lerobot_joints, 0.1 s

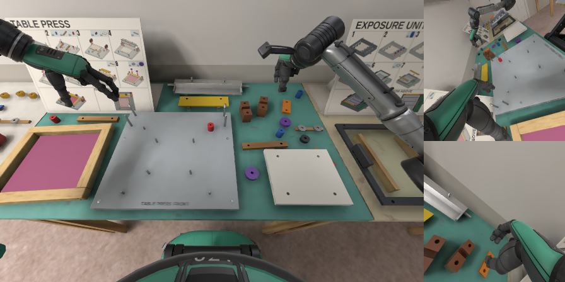R joints 61 44 -44 102 32 -84 42, 614 -234 115, 8 -11 -99, 99 -10 10, 34, tips 15 22 124, 23 71 125, 7 72 126, -10 40 66, -21 39 60. L joints 48 62 -17 94 100 -95 -53, 480 328 158, 0 0 -100, -26 97 0, 96, tips 15 12 123, 24 -105 124, 6 -106 125, -10 -40 66, -21 -39 60. Torso joints 221. Base. Head 0 46. Camera 144 0 440, 57 0 -82, 0 -100 0
{"right_j1.pos": 60.6, "right_j2.pos": 43.6, "right_j3.pos": -44.0, "right_j4.pos": 101.5, "right_j5.pos": 31.8, "right_j6.pos": -83.9, "right_j7.pos": 41.6, "right_grip.pos": 36, "right_thumb_x.pos": 15.0, "right_thumb_y.pos": 22.3, "right_thumb_z.pos": 124.2, "right_index_x.pos": 23.4, "right_index_y.pos": 71.1, "right_index_z.pos": 125.4, "right_middle_x.pos": 6.6, "right_middle_y.pos": 71.7, "right_middle_z.pos": 125.5, "right_ring_x.pos": -9.9, "right_ring_y.pos": 40.3, "right_ring_z.pos": 66.1, "right_little_x.pos": -21.4, "right_little_y.pos": 38.6, "right_little_z.pos": 60.0, "left_j1.pos": 47.9, "left_j2.pos": 61.8, "left_j3.pos": -17.1, "left_j4.pos": 94.4, "left_j5.pos": 100.4, "left_j6.pos": -94.9, "left_j7.pos": -53.3, "left_grip.pos": 100, "left_thumb_x.pos": 15.1, "left_thumb_y.pos": 12.3, "left_thumb_z.pos": 123.0, "left_index_x.pos": 23.9, "left_index_y.pos": -105.4, "left_index_z.pos": 124.4, "left_middle_x.pos": 5.9, "left_middle_y.pos": -106.2, "left_middle_z.pos": 125.3, "left_ring_x.pos": -10.2, "left_ring_y.pos": -40.1, "left_ring_z.pos": 65.9, "left_little_x.pos": -21.4, "left_little_y.pos": -39.3, "left_little_z.pos": 59.6, "t1.pos": 221.1, "forward.pos": 0.0, "left.pos": 0.0, "turn_left.pos": 0.0, "pan.pos": 0.1, "tilt.pos": 46.3}

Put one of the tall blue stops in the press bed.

{"right_j1.pos": 62.3, "right_j2.pos": 41.1, "right_j3.pos": -44.9, "right_j4.pos": 95.5, "right_j5.pos": 22.8, "right_j6.pos": -88.2, "right_j7.pos": 51.7, "right_grip.pos": 36, "right_thumb_x.pos": 15.1, "right_thumb_y.pos": 22.4, "right_thumb_z.pos": 124.2, "right_index_x.pos": 23.4, "right_index_y.pos": 70.9, "right_index_z.pos": 125.4, "right_middle_x.pos": 6.6, "right_middle_y.pos": 71.7, "right_middle_z.pos": 124.8, "right_ring_x.pos": -10.0, "right_ring_y.pos": 40.3, "right_ring_z.pos": 65.8, "right_little_x.pos": -21.2, "right_little_y.pos": 38.6, "right_little_z.pos": 60.1, "left_j1.pos": 47.9, "left_j2.pos": 61.8, "left_j3.pos": -17.2, "left_j4.pos": 94.3, "left_j5.pos": 100.4, "left_j6.pos": -94.9, "left_j7.pos": -53.3, "left_grip.pos": 100, "left_thumb_x.pos": 15.1, "left_thumb_y.pos": 12.0, "left_thumb_z.pos": 123.1, "left_index_x.pos": 23.1, "left_index_y.pos": -105.7, "left_index_z.pos": 124.2, "left_middle_x.pos": 6.0, "left_middle_y.pos": -106.2, "left_middle_z.pos": 125.3, "left_ring_x.pos": -10.5, "left_ring_y.pos": -41.0, "left_ring_z.pos": 66.5, "left_little_x.pos": -20.7, "left_little_y.pos": -38.8, "left_little_z.pos": 60.3, "t1.pos": 221.1, "forward.pos": 0.0, "left.pos": 0.0, "turn_left.pos": 0.0, "pan.pos": 0.1, "tilt.pos": 46.2}
